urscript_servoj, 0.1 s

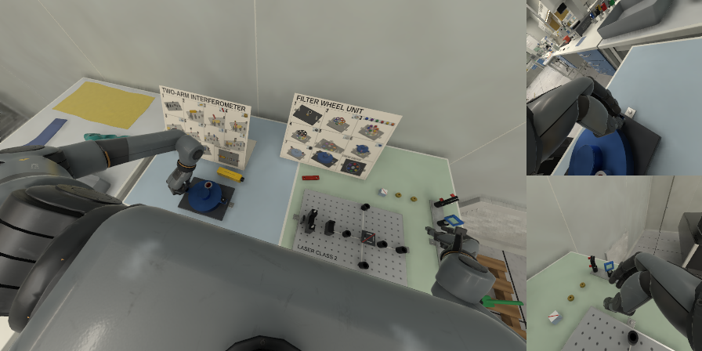R joints -46 74 -13 118 -24 -48 172, 379 -492 162, 63 11 -77, 16 -99 0, 29, tips 17 24 124, 26 69 125, 6 70 124, -13 41 67. L joints 14 71 -49 89 -117 93 -10, 311 434 57, 0 0 -100, 86 -52 0, 9, tips 17 -33 123, 24 -56 123, 6 -62 125, -14 -43 56. Torso joints 873. Base. Head 17 62. Camera 113 19 748, 45 14 -88, 29 -96 0
servoj([-0.8034, 1.2990, -0.2206, 2.0520, -0.4170, -0.8459, 3.0016]) # right
rq_move(178) # right
set_thumb([0.017, 0.024, 0.124]) # right
set_index([0.026, 0.069, 0.125]) # right
set_middle([0.006, 0.070, 0.124]) # right
set_ring([-0.013, 0.041, 0.067]) # right
servoj([0.2530, 1.2467, -0.8567, 1.5454, -2.0481, 1.6193, -0.1773]) # left
rq_move(231) # left
set_thumb([0.017, -0.033, 0.123]) # left
set_index([0.024, -0.056, 0.123]) # left
set_middle([0.006, -0.062, 0.125]) # left
set_ring([-0.014, -0.043, 0.056]) # left
set_torso([0.873])
set_base([0.000, 0.000, 0.0000])
set_head([0.2947, 1.0836])

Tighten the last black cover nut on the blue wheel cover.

servoj([-0.8073, 1.2988, -0.2179, 2.0516, -0.4195, -0.8434, 3.0040]) # right
set_thumb([0.017, 0.023, 0.123]) # right
set_index([0.025, 0.069, 0.124]) # right
set_middle([0.006, 0.071, 0.124]) # right
set_ring([-0.013, 0.041, 0.066]) # right
servoj([0.2593, 1.2688, -0.8872, 1.6097, -2.1094, 1.6025, -0.2291]) # left
rq_move(255) # left
set_thumb([0.017, -0.061, 0.111]) # left
set_index([0.024, -0.051, 0.121]) # left
set_middle([0.006, -0.045, 0.117]) # left
set_ring([-0.013, -0.043, 0.056]) # left
